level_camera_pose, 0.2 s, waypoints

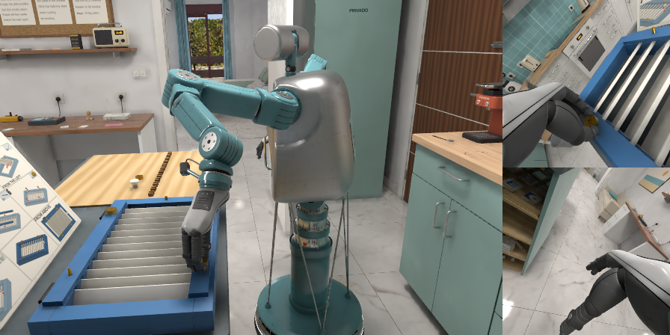R 84 545 1725, 7 100 -2, -96 8 28, 96, tips 15 -12 123, 21 106 124, 4 106 125. L -106 391 589, 0 100 1, 25 -1 97, 17, tips 15 -30 124, 21 -64 125, 4 -60 125. Base. Camera 1340, -1 33 94, 100 2 0
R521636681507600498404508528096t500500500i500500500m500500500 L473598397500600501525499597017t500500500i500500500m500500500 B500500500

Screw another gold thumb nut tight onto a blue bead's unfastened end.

L473598397500600501566499575002t502482494i499514496m501506498
